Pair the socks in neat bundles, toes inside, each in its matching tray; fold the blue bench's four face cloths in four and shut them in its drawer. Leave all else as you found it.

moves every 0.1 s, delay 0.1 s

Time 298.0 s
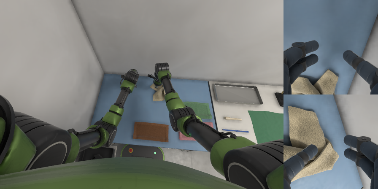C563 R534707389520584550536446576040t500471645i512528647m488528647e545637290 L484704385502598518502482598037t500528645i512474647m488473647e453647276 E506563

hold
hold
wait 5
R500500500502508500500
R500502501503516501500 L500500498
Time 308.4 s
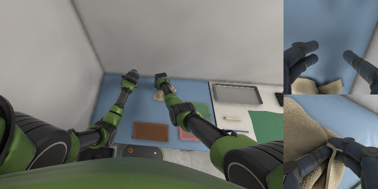C563 R553724387562572531574433508000t500495641i512506644m488508645e544633295 L484705384502599517502483599037t500528645i512474647m488473647e453647276 E506563

R503486499501506512500 L502499497500501500500
R504483498502507515500 L503499496
R506481498502508519500 L504499496
R506481498503509520500 L505500496
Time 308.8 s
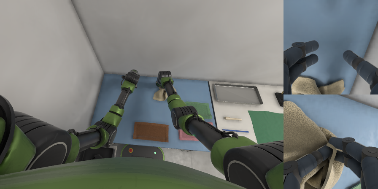C563 R553720387554579528582444502000t500495641i512506644m488508644e547636292 L485705383502599517503483599037t500528645i512474647m488473647e453647275 E506563

R507483499503511520500 L506500495499500501500
R507486499504514518500 L507500494
R507489499504517515500 L508499494499501500500
R508491498504519514500 L508499493
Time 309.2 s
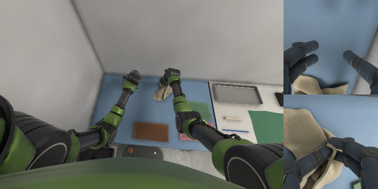C563 R555716387539589525592463489000t500495641i512505644m488507644e552639287 L487705382501599516503484599037t500528645i512474647m488473647e453647275 E506563

R509491497504519513500 L508499493
R509491496504520513500 L508499492
R510492495504520512500 L510499492499501501500
R510493495504520512500 L511499491498501501500
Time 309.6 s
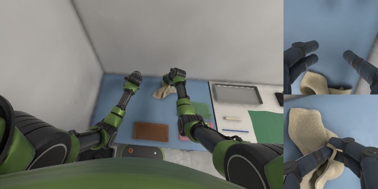C563 R558713386530593522592478467000t500495641i512505644m488507644e555641284 L490705380502599515504484599037t500528645i512474647m488473647e453648274 E506563

R511493495504520512500 L514500490
R512494493504520512500t500521487 L515501488498501500500
R513494493505520512500 L518501486497501500500
R513494492505520512500 L520501484497501500500
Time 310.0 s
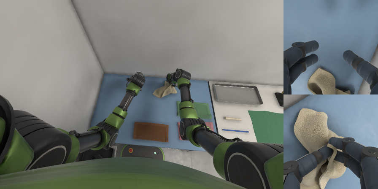C563 R561711385522596520584492446000t500495641i512505644m488507644e557643279 L494705377501599513506487599037t500528645i512474647m488473647e454648274 E506563

R513495492505520512500 L522502483497501500500
R515495491504520512500 L524503482
R515496491504520512500 L526503481497501500500
R516496491504520512500 L528503480
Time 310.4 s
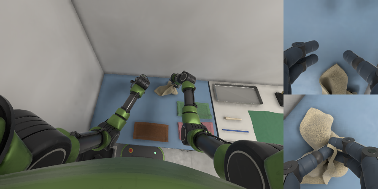C563 R565710382513597521570506428000t500495641i512505644m488507644e558645274 L501706371501599510507490599037t500528645i512474647m488473647e456648273 E506563

R515498491504519511500 L529503478497501500500
R514498491504517510500 L530504477497501500500
R511499492503514508500 L531504476
R508498494502511506500 L531504477498501500500
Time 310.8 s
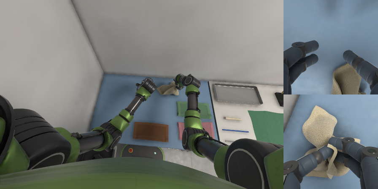C563 R570709380505597523552517416000t500495641i512505644m488507644e559646269 L511707364501600507508493599037t500528645i512474647m488473647e458647273 E506563

R505499496501506504500 L522502483
L512501490499500500500
L504500496499500500500
hold
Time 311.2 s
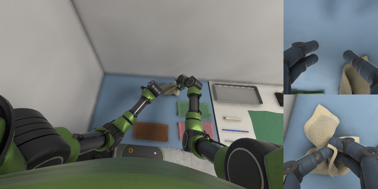C563 R572709379502597524545520413000t500495641i512505644m488507644e559647266 L518708360501600506508494600037t500528645i512474647m488473647e460647273 E506563

hold
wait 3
R499499499
R498499499
hold
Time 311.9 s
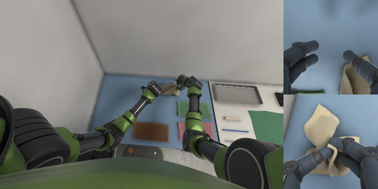C563 R572709379502597524545520413000t500495641i512505644m488507644e559647266 L518708359501600505508495600037t500528645i512474647m488473647e461647273 E506563

hold
R499499499500501500500
hold
hold
L502501506500503500500t500499500i500501500m500501500
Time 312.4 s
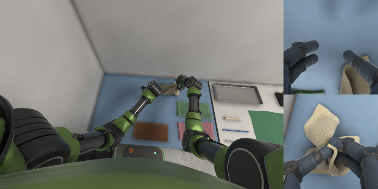C563 R572709379503597524544520413000t500495641i512505644m488507644e559647266 L518708359501600505508495600037t500528645i512474647m488473647e461647273 E506563

L506504513500506500500t500492498i500507498m500507498
L512507524500510500500t500497500i500504500m500503500
L516511532500513501500t500493499i500506499m500506499
L519512538500515501500t500484494i500513496m500513496
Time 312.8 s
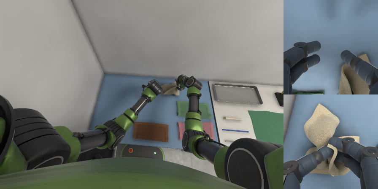C563 R572709379503597524544520413000t500495641i512505644m488507644e559647266 L520710363501600505514495599029t500523644i512478646m488477646e463646276 E506563

L520512540499516501500t500497500i500502500m500502500
L520512540499516500500t500505502i500497501m500497501
L519512538500516500500
L515509532500513500500
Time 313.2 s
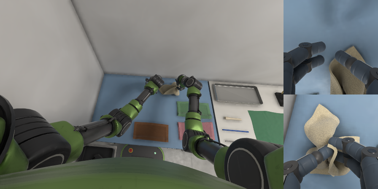C563 R572709379503597524544520413000t500495641i512505644m488507644e559647266 L527714376500600503531497595018t500518644i512482645m488482645e471639289 E506563

L511506523500510500500
L506503513
hold
hold
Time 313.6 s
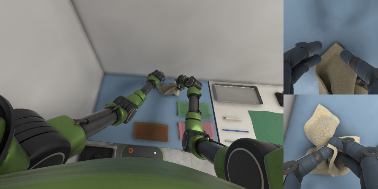C563 R571709379503597524544520413000t500495641i512505644m488507644e559647266 L531717385500600503543498590027t500523645i512479646m488478646e477630301 E506563

hold
hold
hold
R500498499 L499498499
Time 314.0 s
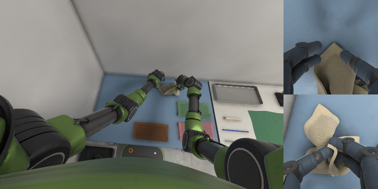C563 R572709379503597524544520413000t500495641i512505644m488507644e559647266 L532717385500600503543497590028t500523645i512479646m488478646e478630301 E506563

Re500506501 Le498509498
Re500512500 Le497517496
R499498499e500519500 Le496524494
Re500521500 Le496527494
Re500523501 Le496528495
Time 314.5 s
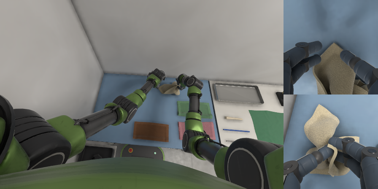C563 R572706379503597524544520413000t500495641i512505644m488507644e559647265 L531714385500600503543497590028t500523645i512479646m488478646e477631300 E506563

R499499499e500524501 Le496528496
Re500522502 Le497526496
R499500499e501520502 Le498522498
Re501515502 L500499500e499517499
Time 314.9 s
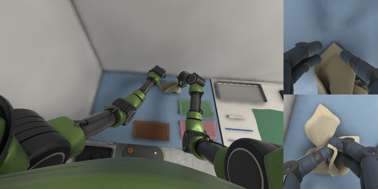C563 R572698379503597524544520413000t500495641i512505644m488507644e559647265 L531706385500600503543497590028t500523645i512479646m488478646e475633298 E506563

L499500499e500511500
L499500499
hold
hold
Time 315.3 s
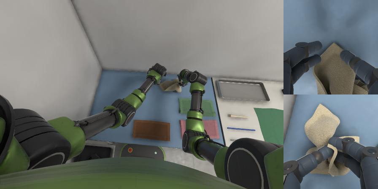C563 R572694379503597524544520413000t500495641i512505644m488507644e559647265 L532702385500600503543497590028t500523645i512479646m488478646e475634297 E506563

L508506498
L517513498499501500500
L522518498498501500500
L520518498
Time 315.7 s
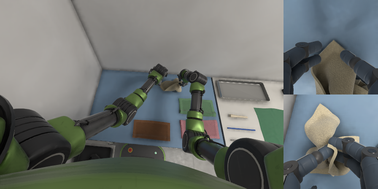C563 R572694379503597524544520413000t500495641i512505644m488507644e559647265 L535704385500600502543498590028t500523645i512479646m488478646e477632298 E506563

L514517498498500500500
L509516498
L504514499
L502512499
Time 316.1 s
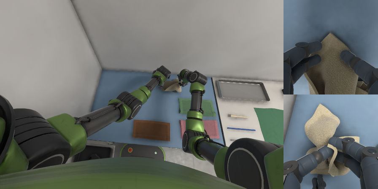C563 R572694379503597524544520413000t500495641i512505644m488507644e559647265 L540710385500600500544500590028t500523645i512479646m488478646e482626303 E506563

L501509499
L500507498
L499505499
L499504499
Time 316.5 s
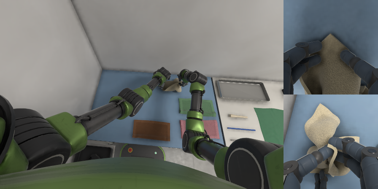C563 R572694379503597524544520413000t500495641i512505644m488507644e559647265 L540714385500600500543500590028t500523645i512479646m488478646e484623306 E506563

hold
L498503498i500499501m500500501
hold
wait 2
Lt500496500i500505500m500505500
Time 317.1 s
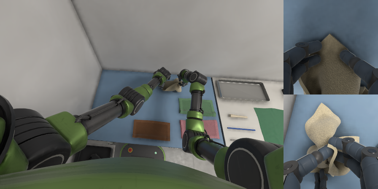C563 R572694379503597524544520413000t500495641i512505644m488507644e559647266 L541714386500600500544500590027t500522645i512478647m488478646e485622307 E506563

hold
Lt500496500i500505500
Lt500496500i500505500m500504500
Lt500496500i500504500m500504500
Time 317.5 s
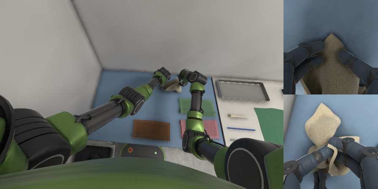C563 R572694379503597524544520413000t500495641i512505644m488507644e559647266 L541714386500600500544500590019t500519645i512483646m488482646e485622307 E506563

Li500504500
Lt500496501i500504501m500503501
Li500504501m500503501
Lt500496501i500504501m500503501
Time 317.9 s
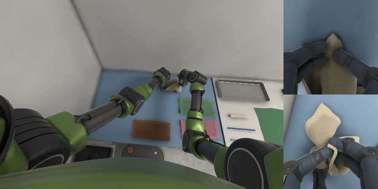C563 R572694379503597524544520413000t500495641i512505644m488507644e559647266 L541714386500600500544500590011t500514645i512488647m488486646e485622307 E506563

Lt500495500i500505500m500504500
Lt500494500i500506500m500505500
Lt500494500i500506500m500505500
Lt500495500i500505500m500504500
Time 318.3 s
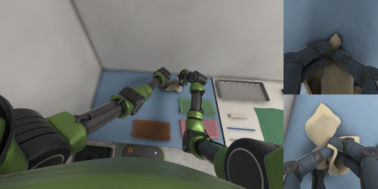C563 R572694379503597524544520413000t500495641i512505644m488507644e559647266 L541714386500600500544499590000t500509646i512493647m488491646e485622307 E506563

Lt500499499i500506499m500504500
Lt500500499i500502499m500505500
Li500501499
Lm500505500
Lt500494497i500505498m500503498
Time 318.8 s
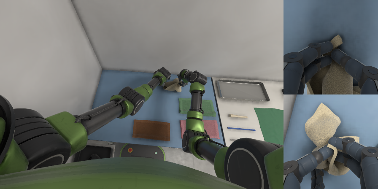C563 R572694379503597524544520413000t500495641i512505644m488507644e559647266 L541714386500600501544499590000t500509646i512494647m488496646e485622307 E506563

Lt500482491i500515493m500511493
Lt500473483i500523488m500519488
Lt500471481i500525486m500520488
hold
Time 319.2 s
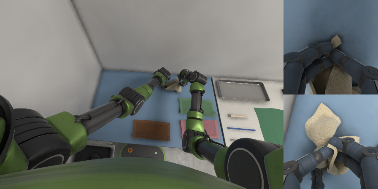C563 R572694379503597524544520413000t500495641i512505644m488507644e559647266 L541714385500600500544500590000t500506644i512495646m488500644e485622307 E506563

Lt500476484
Lm500517490
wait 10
L498496498
L498492498
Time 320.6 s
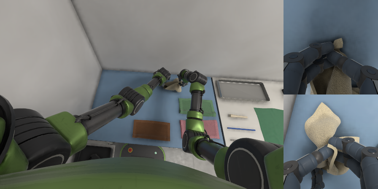C563 R572694379503597524544520413000t500495641i512505644m488507644e559647266 L541715385500600500544500590000t500502642i512496646m488502643e485622307 E506563

L498489498
L498487498
hold
L499494499
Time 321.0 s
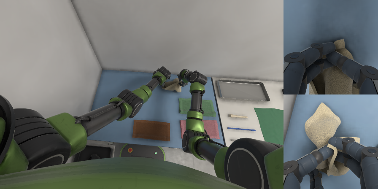C563 R572694379503597524544520413000t500495641i512505644m488507644e559647265 L540711385500600500543500590000t500502641i512498645m488502643e483624304 E506563

hold
hold
hold
hold
hold
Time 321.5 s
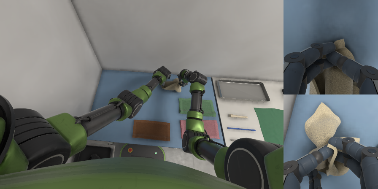C563 R572694379503597524544520413000t500495641i512505644m488507644e559647265 L540711385500600500543500590000t500502641i512498645m488502643e483625304 E506563

hold
L498498498
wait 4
Lt500482488i500517489m500513492
L499500499t500499498i500500497m500496499
Lt500520503i500482500m500481502
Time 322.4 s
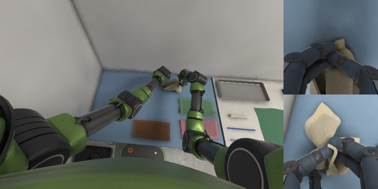C563 R572694379503597524544520413000t500495641i512505644m488507644e559647265 L540711385500600500543500590000t500502642i512498645m488502643e483625304 E506563

L499500498t500526504i500476502m500475503
Lt500526504i500475502
Lt500514502m500483502
Li500493501
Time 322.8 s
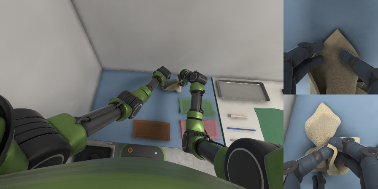C563 R572694379503597524544520413000t500495641i512505644m488507644e559647265 L540711385500600500543500590028t500524645i512478646m488480646e483625304 E506563

Li500498500
hold
L500499499
L500498499
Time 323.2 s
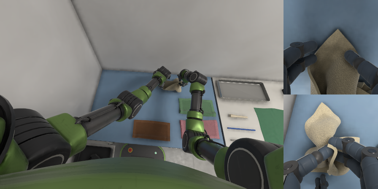C563 R572694379503597524544520413000t500495641i512505644m488507644e559647265 L540711385500600500544500590041t500530646i512471646m488471647e483625304 E506563

L499497499
L499495498
L499494498
L499492499
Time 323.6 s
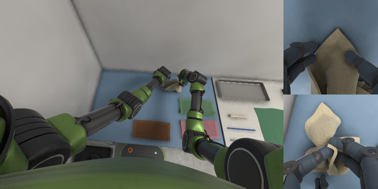C563 R572694379503597524544520413000t500495641i512505644m488507644e559647265 L540710384500600500543500590041t500530646i512471646m488471647e483626304 E506563

L499491499
hold
hold
hold
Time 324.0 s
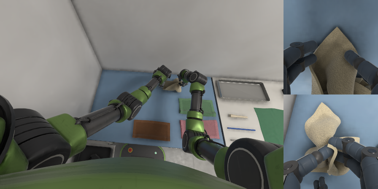C563 R572694379503597524544520413000t500495641i512505644m488507644e559647265 L540708385500600500544500590041t500530646i512471646m488471647e482626303 E506563

hold
L501504501
L503509504
L504512505
L504512504
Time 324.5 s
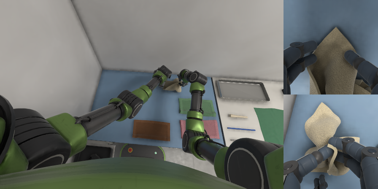C563 R572694379503597524544520413000t500495641i512505644m488507644e559647265 L541710385500600500544500590041t500530646i512471646m488471647e483625304 E506563

L502510501
L500508499
L499506498
L498504499
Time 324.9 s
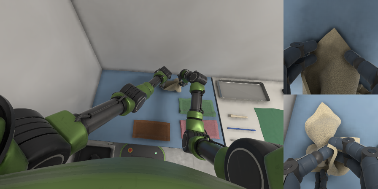C563 R572694379503597524544520413000t500495641i512505644m488507644e559647265 L542714386500600500543500590041t500530646i512471646m488471647e487619309 E506563

hold
Lt500501500
hold
Lm500501500
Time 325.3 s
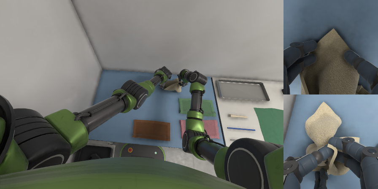C563 R572694379503597524544520413000t500495641i512505644m488507644e559647266 L543714387500600500544500590041t500529645i512471646m488470646e489615312 E506563

Lt500502500
hold
Lt500496500i500504500m500505500
hold
Li500504500
Lt500496500i500504500m500504500
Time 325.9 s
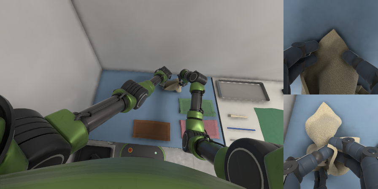C563 R572694379503597524544520413000t500495641i512505644m488507644e559647266 L543714387500600500544500590035t500526645i512474646m488473646e489615312 E506563

Lt500496500i500504500m500504500
L497502496i500504500
Lt500496501i500504501m500504501
Li500504501
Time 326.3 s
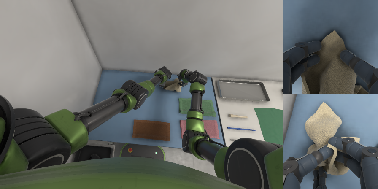C563 R572694379503597524544520413000t500495641i512505644m488507644e559647266 L543714387500600500544500590028t500523645i512478646m488477646e489615311 E506563

Lt500496501i500505500m500504501
Lt500495500i500506499m500505500
Lt500495500i500506499m500505500
Lt500495500i500506500m500505500
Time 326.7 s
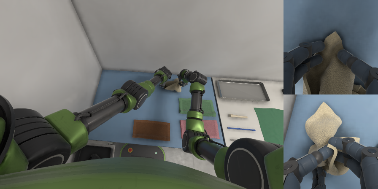C563 R572694379503597524544520413000t500495641i512505644m488507644e559647266 L543714387500600501544499590019t500518646i512483647m488481646e489615311 E506563

Lt500495500i500505500m500504500
Lt500495500i500505500m500504500
Lt500495500i500505500m500504500
Lt500495500i500505500m500504501
